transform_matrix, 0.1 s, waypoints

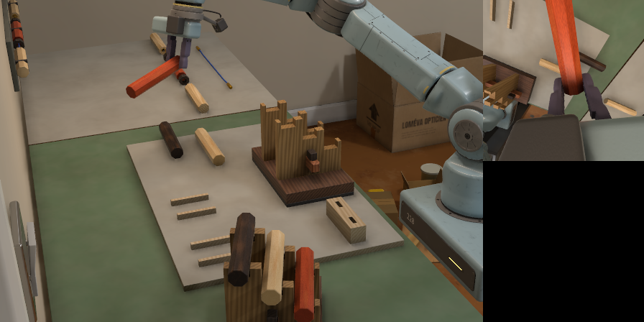R 601 -311 223, 23 19 -95, 58 -81 -2, 26. Camera 906 1202 751, -24 -86 -45, -96 29 -4
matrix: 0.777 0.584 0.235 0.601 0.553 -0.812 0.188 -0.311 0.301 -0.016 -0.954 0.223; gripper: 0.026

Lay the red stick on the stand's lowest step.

matrix: 0.562 0.813 0.155 0.501 0.765 -0.582 0.276 -0.260 0.314 -0.036 -0.949 0.263; gripper: 0.000
